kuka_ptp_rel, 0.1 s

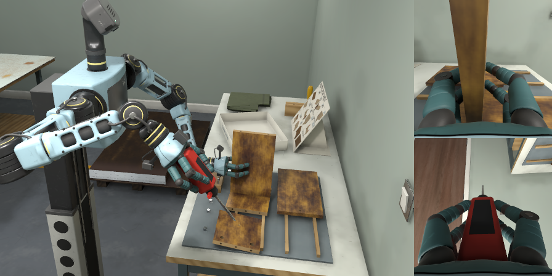R joints 92 106 -71 127 81 -64 -61, 463 -441 509, 74 -6 -67, 9 100 0, 35, tips 19 -26 129, 19 25 130, -19 25 130, -19 -25 130. L joints 44 42 -104 82 -62 -69 -130, 562 216 166, 100 -4 1, -4 -100 2, 9, tips 19 9 129, 19 -16 131, -19 -17 131, -19 8 130. Torso joints 865. Base. Camera 573 -1300 1044, -10 89 -44, 99 12 1

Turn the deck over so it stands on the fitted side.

R: GRIP(19.8)
L: PTP_REL {A1 -0.11, A2 0.45, A3 0.02, A4 0.02, A5 -0.24, A6 -0.11, A7 0.33}
L: GRIP(0.0)
SET_base({forward -0.3, left -2.4, turn_left -0.31})
